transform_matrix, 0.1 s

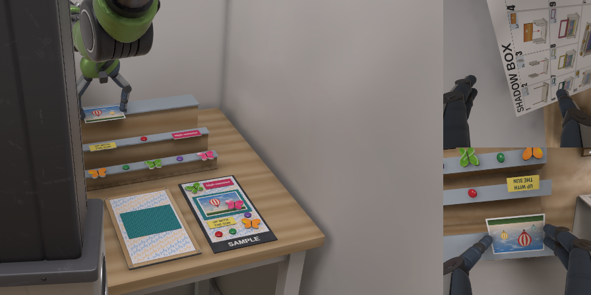R 631 -75 120, 0 0 -100, -24 97 0, 83, tips 0 -50 145, 12 51 146, -12 51 146. L 553 395 285, 67 23 -71, -74 9 -66, 126, tips 0 75 145, 12 -74 147, -12 -74 147. Camera -584 -170 740, 85 -14 -51, -13 -99 5
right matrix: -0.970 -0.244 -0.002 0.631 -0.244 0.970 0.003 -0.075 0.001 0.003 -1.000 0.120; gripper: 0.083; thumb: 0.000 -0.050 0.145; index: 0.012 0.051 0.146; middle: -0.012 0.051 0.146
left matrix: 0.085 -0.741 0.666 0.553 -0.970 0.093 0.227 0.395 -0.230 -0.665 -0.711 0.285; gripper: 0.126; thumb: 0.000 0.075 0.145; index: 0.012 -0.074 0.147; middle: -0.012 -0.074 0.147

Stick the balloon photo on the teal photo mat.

right matrix: -0.970 -0.244 -0.003 0.631 -0.244 0.970 -0.005 -0.075 0.004 -0.004 -1.000 0.117; gripper: 0.074; thumb: 0.000 -0.045 0.144; index: 0.012 0.045 0.146; middle: -0.012 0.046 0.146
left matrix: 0.085 -0.741 0.666 0.553 -0.969 0.093 0.227 0.395 -0.230 -0.665 -0.711 0.285
